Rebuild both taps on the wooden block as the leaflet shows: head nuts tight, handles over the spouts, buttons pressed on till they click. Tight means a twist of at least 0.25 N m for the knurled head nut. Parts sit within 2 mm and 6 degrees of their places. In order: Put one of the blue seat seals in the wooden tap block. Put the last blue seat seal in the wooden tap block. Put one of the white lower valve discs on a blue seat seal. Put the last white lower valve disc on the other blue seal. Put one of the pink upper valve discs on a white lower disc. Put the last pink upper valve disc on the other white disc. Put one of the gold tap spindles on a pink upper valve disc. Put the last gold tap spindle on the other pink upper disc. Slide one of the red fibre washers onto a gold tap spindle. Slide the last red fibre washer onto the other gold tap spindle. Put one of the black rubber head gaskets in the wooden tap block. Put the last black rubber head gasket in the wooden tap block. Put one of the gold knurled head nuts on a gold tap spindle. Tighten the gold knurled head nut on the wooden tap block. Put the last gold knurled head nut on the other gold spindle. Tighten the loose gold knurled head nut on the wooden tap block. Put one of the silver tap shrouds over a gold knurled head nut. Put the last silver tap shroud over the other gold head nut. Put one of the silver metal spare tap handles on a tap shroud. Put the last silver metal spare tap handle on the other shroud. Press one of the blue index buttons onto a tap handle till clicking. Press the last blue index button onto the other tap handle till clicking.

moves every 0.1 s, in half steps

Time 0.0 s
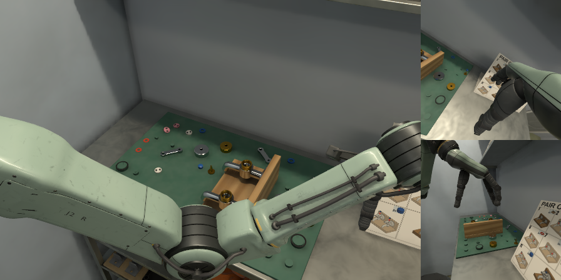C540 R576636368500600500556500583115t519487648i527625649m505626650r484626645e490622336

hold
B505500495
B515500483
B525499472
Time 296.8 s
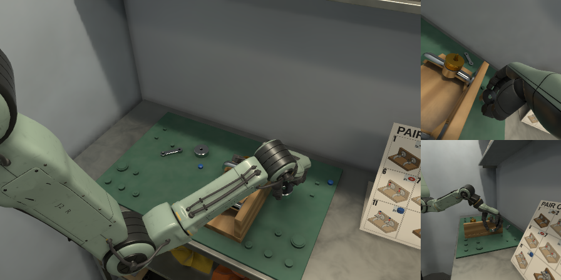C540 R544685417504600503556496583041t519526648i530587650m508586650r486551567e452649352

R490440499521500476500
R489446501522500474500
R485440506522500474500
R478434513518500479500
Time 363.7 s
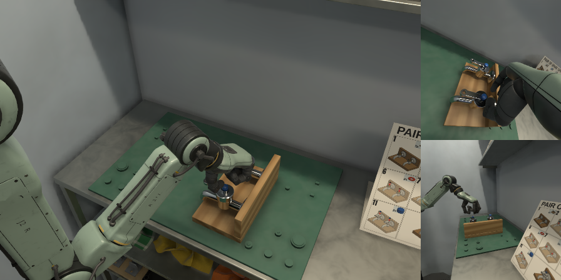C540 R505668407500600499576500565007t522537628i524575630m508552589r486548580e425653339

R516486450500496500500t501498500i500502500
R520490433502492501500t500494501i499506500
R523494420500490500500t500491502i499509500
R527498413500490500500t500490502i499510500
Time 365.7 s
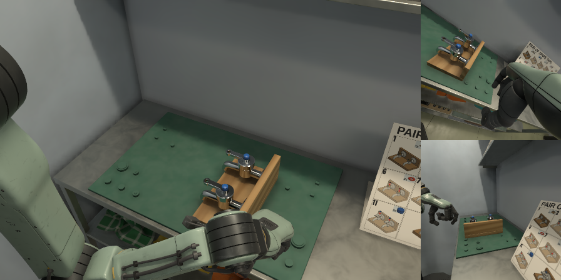C540 R520667356500600500563500578038t520517638i520595640m508552589r486548580e431653339

hold
hold
hold
hold
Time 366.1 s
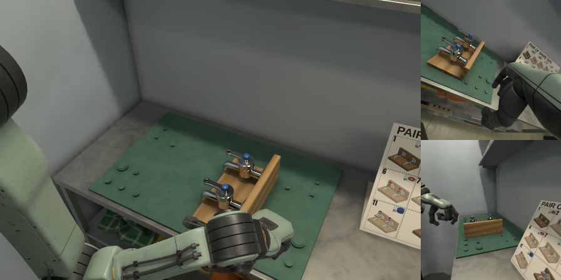C540 R520667356500600500563500578038t520517638i520595640m508552589r486548580e431653339

done
